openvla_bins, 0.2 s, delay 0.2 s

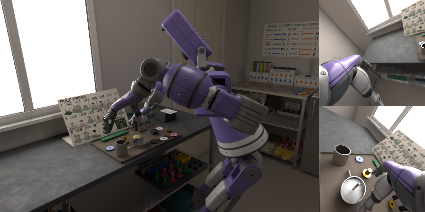R -113 136 1347, 4 95 30, -99 0 14, 96, tips 16 -9 124, 21 103 125, 4 104 125, -12 103 121. L -110 74 765, 3 96 29, 99 0 -11, 96, tips 15 12 123, 21 -106 124, 4 -106 125, -13 -107 122. Base. Camera 611, -3 -96 -29

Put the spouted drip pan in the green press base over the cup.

127 133 122 129 122 126 255 128 128 128 128 128 128 128 128 128 128 128 128 128 128 128 128 128 128 255 128 128 128 128 128 128 128 128 128 128 128 128 128 128 128
